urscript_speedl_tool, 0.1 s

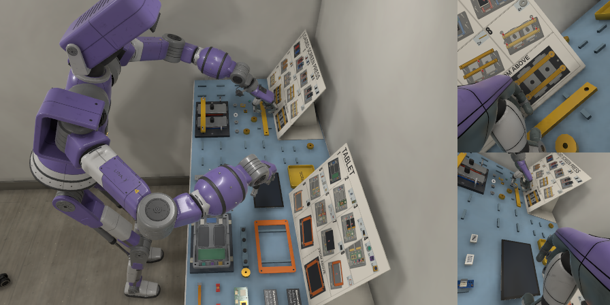R 104 989 763, 0 100 0, 49 0 87, 36, tips 15 11 112, 15 82 114, 6 43 74, -10 40 66. L 158 1088 1234, 4 100 0, -99 4 11, 13, tips 17 -27 107, 17 -67 108, 6 -44 74, -10 -40 66. Base. Camera 1112, 0 74 68, 100 0 0

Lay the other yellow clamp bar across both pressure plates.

speedl(in_tool([0.000, 0.000, 0.000, 0.00, 0.00, 0.00]), a=5) # right
rq_move(159) # right
set_thumb([0.000, 0.000, 0.000]) # right
set_index([0.000, 0.000, 0.000]) # right
set_middle([0.000, 0.000, 0.000]) # right
set_ring([0.000, 0.000, 0.000]) # right
speedl(in_tool([0.011, 0.014, 0.080, 0.00, -0.01, -0.18]), a=5) # left
rq_move(219) # left
set_thumb([0.000, 0.000, 0.000]) # left
set_index([0.000, 0.000, 0.000]) # left
set_middle([0.000, 0.000, 0.000]) # left
set_ring([0.000, 0.000, 0.000]) # left
set_base([0.000, 0.000, 0.00])
